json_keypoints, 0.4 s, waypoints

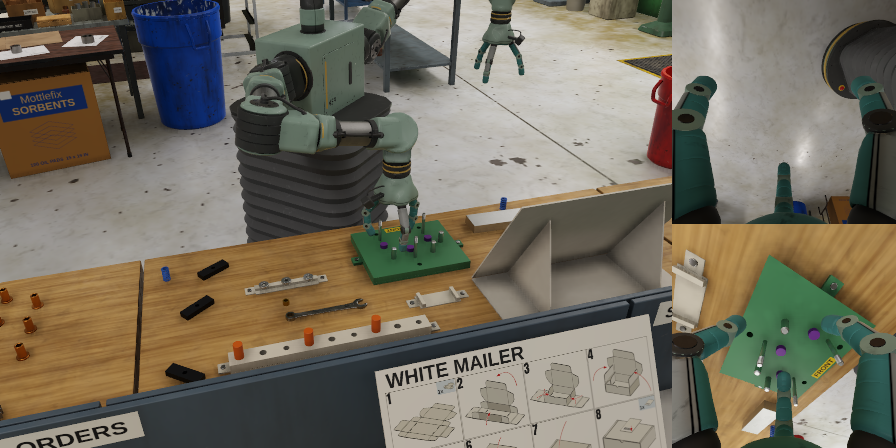R 428 -307 89, 0 0 -100, -72 70 0, 87, tips 0 -52 147, 45 26 147, -44 25 146. L 375 476 234, 0 0 -100, 0 -100 0, 142, tips 0 82 147, 71 -41 147, -71 -41 147. Base. Camera 916 -1309 788, -46 72 -52, 85 52 -3
{"right": {"points": [428.1, -307.1, 209.4, 466.2, -344.4, 89.2, 389.3, -269.4, 89.6], "thumb": [0.0, -52.4, 146.6], "index": [45.1, 25.8, 146.9], "middle": [-44.0, 25.4, 146.5]}, "left": {"points": [375.3, 476.3, 354.5, 375.2, 395.1, 234.6, 375.1, 557.2, 234.4], "thumb": [0.0, 82.0, 146.6], "index": [71.1, -41.0, 146.5], "middle": [-71.1, -41.0, 146.5]}, "base": [0.0, 0.0, 0.000]}

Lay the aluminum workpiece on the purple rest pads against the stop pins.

{"right": {"points": [428.5, -306.4, 242.2, 470.8, -348.1, 122.0, 384.9, -264.5, 122.5], "thumb": [0.0, -58.1, 146.4], "index": [50.9, 29.1, 146.6], "middle": [-50.1, 28.7, 146.1]}, "left": {"points": [375.1, 476.2, 354.5, 375.1, 395.1, 234.6, 375.0, 557.2, 234.5]}, "base": [-0.1, 0.1, 0.000]}
